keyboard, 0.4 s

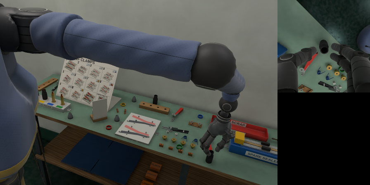R 405 780 850, -5 100 0, -95 -4 -31, 38, tips 0 -31 177, 15 29 178, -15 29 178. Base. Camera 863, 3 49 87, 100 -6 0

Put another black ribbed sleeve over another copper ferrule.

> f36 w1 x1
